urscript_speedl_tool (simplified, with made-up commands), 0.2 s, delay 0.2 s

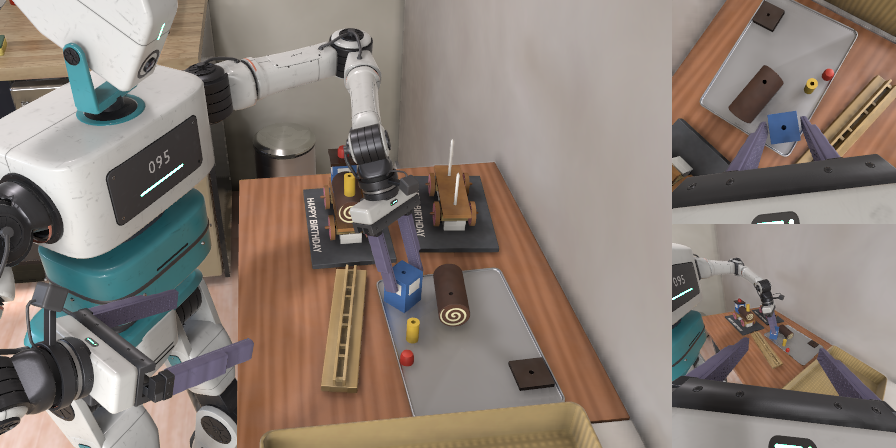R -169 610 610, 63 35 69, 75 -4 -66, 128. L 110 863 984, 25 94 -24, -69 0 -73, 61. Base. Camera 929, -1 60 80, 100 2 0

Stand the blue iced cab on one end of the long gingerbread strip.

right: speedl(in_tool([0.000, 0.000, 0.000, 0.00, 0.00, 0.00]), a=5)
right: rq_move(0)
left: speedl(in_tool([0.001, -0.001, 0.001, 0.00, 0.00, 0.00]), a=5)
left: rq_move(144)
set_base([0.000, 0.000, 0.00])
